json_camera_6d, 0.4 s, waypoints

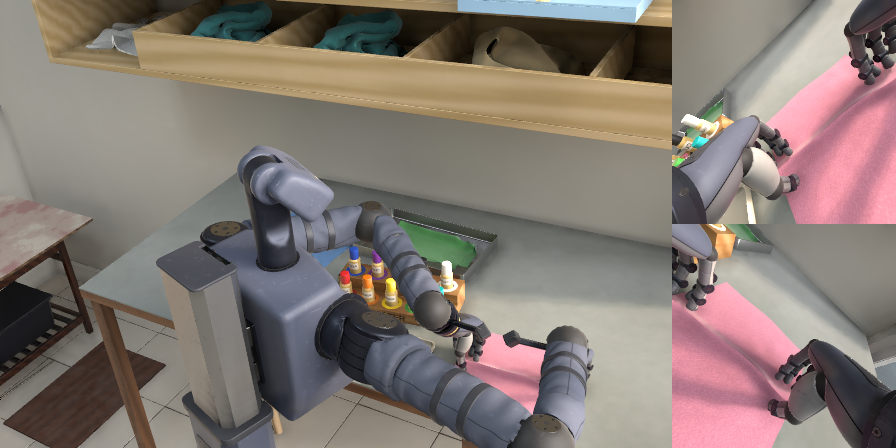R 452 322 1538, 8 84 54, 39 -53 76, 29, tips 15 15 124, 21 57 127, 4 60 126, -13 52 122, -28 55 109. L 288 287 1626, 13 85 51, -63 47 -62, 31, tips 14 -16 124, 21 -57 125, 4 -66 125, -13 -51 122, -28 -57 110. Base. Camera 1128, -10 -85 -52
{"right": {"position": [0.452, 0.322, 1.538], "rotation": [-0.918, -0.150, 0.367, 0.388, -0.528, 0.756], "gripper": 0.029, "thumb": [0.015, 0.015, 0.124], "index": [0.021, 0.057, 0.127], "middle": [0.004, 0.060, 0.126], "ring": [-0.013, 0.052, 0.122], "little": [-0.028, 0.055, 0.109]}, "left": {"position": [0.288, 0.287, 1.626], "rotation": [0.768, 0.235, -0.596, -0.627, 0.469, -0.623], "gripper": 0.031, "thumb": [0.014, -0.016, 0.124], "index": [0.021, -0.057, 0.125], "middle": [0.004, -0.066, 0.125], "ring": [-0.013, -0.051, 0.122], "little": [-0.028, -0.057, 0.110]}, "base": [0.000, 0.000, 0.000]}

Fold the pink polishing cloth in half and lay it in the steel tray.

{"right": {"position": [0.451, 0.328, 1.539], "rotation": [-0.918, -0.154, 0.366, 0.390, -0.519, 0.760], "gripper": 0.019, "thumb": [0.015, 0.024, 0.123], "index": [0.021, 0.050, 0.125], "middle": [0.004, 0.052, 0.125], "ring": [-0.013, 0.047, 0.122], "little": [-0.028, 0.050, 0.109]}, "left": {"position": [0.289, 0.291, 1.629], "rotation": [0.769, 0.237, -0.594, -0.625, 0.472, -0.622], "gripper": 0.026, "thumb": [0.015, -0.017, 0.124], "index": [0.021, -0.049, 0.125], "middle": [0.004, -0.066, 0.125], "ring": [-0.012, -0.047, 0.121], "little": [-0.028, -0.049, 0.110]}, "base": [0.000, 0.000, 0.000]}
